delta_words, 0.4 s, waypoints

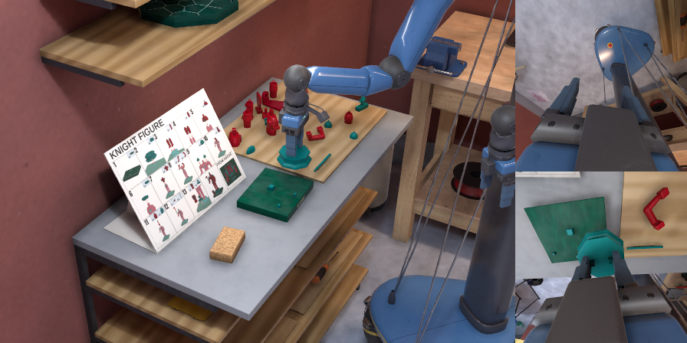R 112 1172 1817, 0 100 0, 38 0 92, 42. L 630 1160 1583, 7 100 2, -33 1 94, 78. Base. Camera 2170, 0 57 82, 100 -1 0

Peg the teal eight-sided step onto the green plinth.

R left 2 near 2 close 10 L right 0 B500499506
